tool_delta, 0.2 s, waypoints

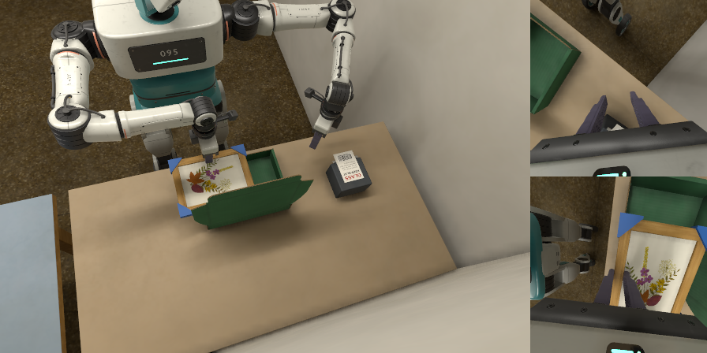R -93 986 500, -1 100 1, 29 2 -96, 22. L 287 1011 601, 0 100 0, 45 0 89, 54. Base. Camera 1959, 9 91 40, 100 -10 0

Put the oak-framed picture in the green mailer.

R553503502498501499487 L500501500500500500500 B500500500
